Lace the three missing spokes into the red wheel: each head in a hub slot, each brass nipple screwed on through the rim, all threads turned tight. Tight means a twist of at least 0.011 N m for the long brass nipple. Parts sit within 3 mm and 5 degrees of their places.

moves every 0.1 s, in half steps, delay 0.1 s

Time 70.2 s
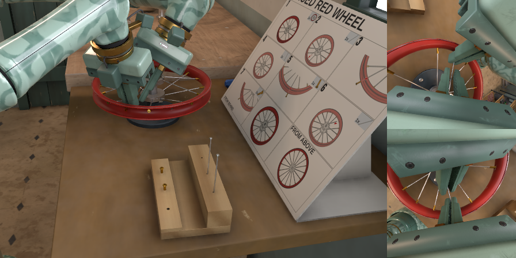C530 R473582418512594532593500464003e421550347 L474580424446580473416450520010e451540488

L500494498507496515500
hold
L500496498499500496500
L500498498495504485500
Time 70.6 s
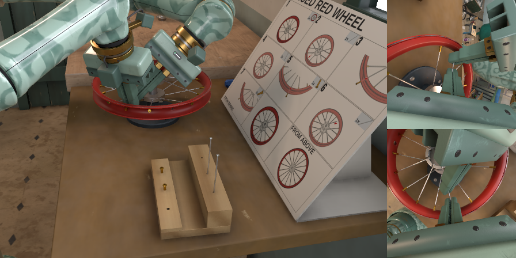C530 R473582418513594532593500464003e421550347 L474579424431569476428432512000e452538479

L500500498491506473500
L502500498484510460500
L504500497480512451500
L504498497480512449500
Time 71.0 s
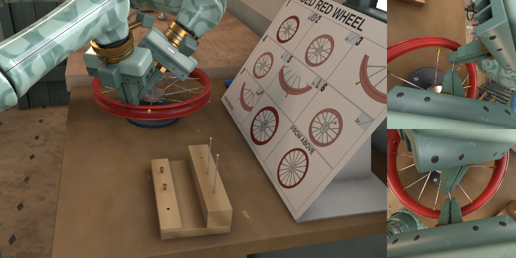C530 R473582418512594532593500464003e421550347 L474580424444579474417447519000e451539487

L504498497480512449500
L504498497480512449500
L504498497480514449500
L503498495480514449500
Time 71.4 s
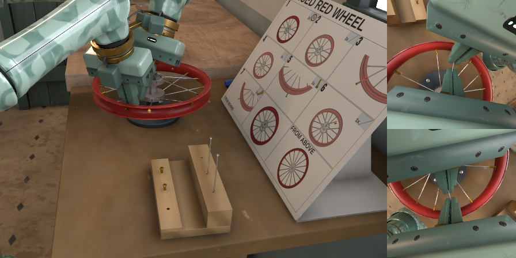C530 R473582418512594532593500464003e421550347 L475580424475591466406486532000e446542501

L503496495478512449500
L503496495478512449500
L501496496480514449500
L501496496480514449500
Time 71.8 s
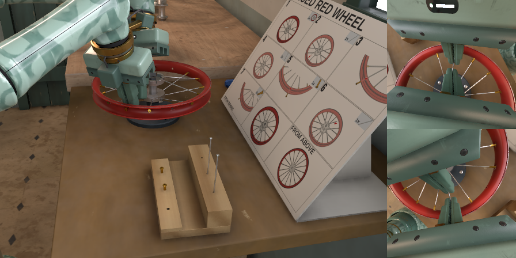C530 R473582418512594532593500464003e421550347 L476580424507588452412528539000e440547513

L501496496480512451500
L499496496481510459500
L499496496485508468510
L497496496493504483500
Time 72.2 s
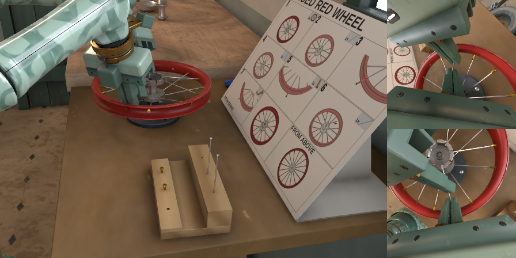C530 R473582418512594532593500464003e421550347 L477580423532573439433562540000e431551522

hold
hold
L500502502502498508500
L500504502513492534500e529480472
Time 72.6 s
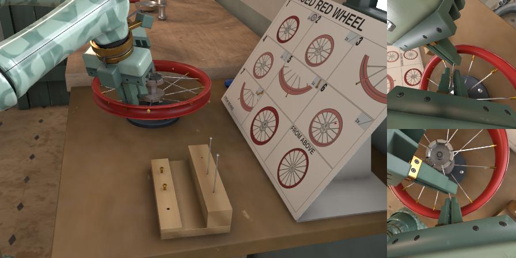C530 R473582418512594532593500464003e421550347 L477579423536568436439569539010e429552524

L498504502528484566500
L493504504539480590500
L489502504543476603500
L487498505544476607500
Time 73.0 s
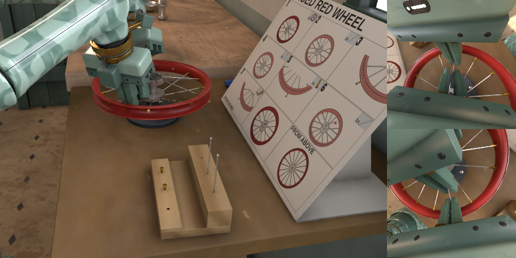C530 R473582418513594532593500464003e421550347 L477581424508587452413530539010e439547513

L486496503542476606500
L488494502537478594500
L492492500532480577490
L496492499519488545500
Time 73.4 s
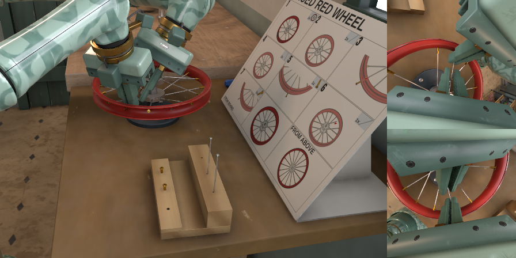C530 R473582418512594532593500464003e421550347 L474580424446580473416450521010e451539488

hold
hold
hold
L500500500495504487500
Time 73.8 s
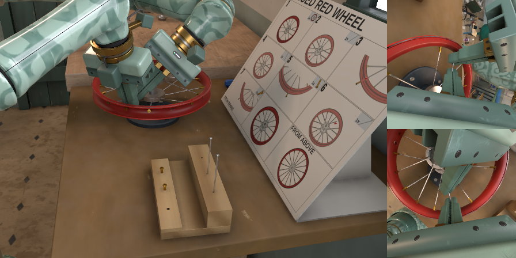C530 R473582418512594532593500464003e421550347 L474579424432569476427433512000e452538479

L502500500491506473500
L502500500484510460500
L502500500480512453500
L504500499480512449500
